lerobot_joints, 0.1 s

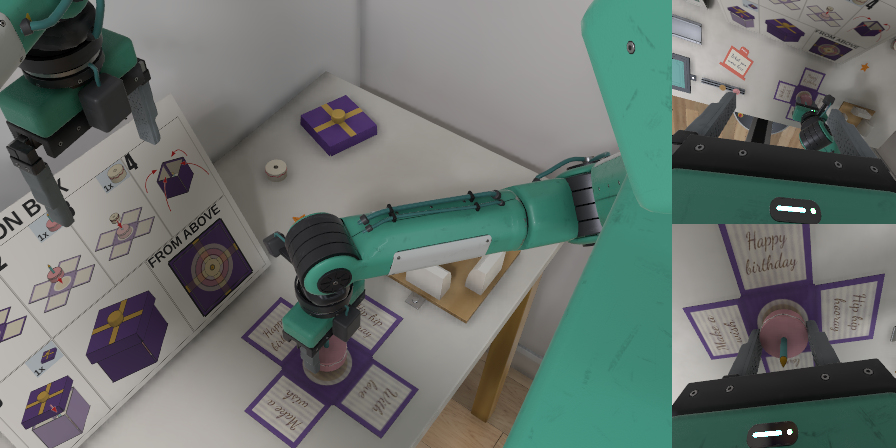R joints 15 35 -43 117 36 -100 57, 416 -193 39, 1 1 -100, -12 -99 -1, 52. L joints 101 7 -89 83 -80 94 -104, 573 -77 410, 0 0 -100, 0 -100 0, 110. Torso joints 756. Base. Camera 146 205 885, 34 -54 -77, -86 -51 -2
{"right_j1.pos": 14.8, "right_j2.pos": 35.2, "right_j3.pos": -43.2, "right_j4.pos": 117.1, "right_j5.pos": 36.1, "right_j6.pos": -100.0, "right_j7.pos": 57.4, "right_grip.pos": 47, "left_j1.pos": 100.9, "left_j2.pos": 6.9, "left_j3.pos": -88.7, "left_j4.pos": 82.8, "left_j5.pos": -79.7, "left_j6.pos": 94.0, "left_j7.pos": -103.6, "left_grip.pos": 100, "t1.pos": 755.5, "forward.pos": 0.0, "left.pos": 0.0, "turn_left.pos": 0.0}

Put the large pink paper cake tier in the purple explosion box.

{"right_j1.pos": 14.0, "right_j2.pos": 34.8, "right_j3.pos": -43.9, "right_j4.pos": 115.3, "right_j5.pos": 34.9, "right_j6.pos": -98.0, "right_j7.pos": 56.9, "right_grip.pos": 46, "left_j1.pos": 100.9, "left_j2.pos": 6.9, "left_j3.pos": -88.7, "left_j4.pos": 82.8, "left_j5.pos": -79.7, "left_j6.pos": 94.0, "left_j7.pos": -103.6, "left_grip.pos": 100, "t1.pos": 755.5, "forward.pos": 0.0, "left.pos": 0.1, "turn_left.pos": 0.0}
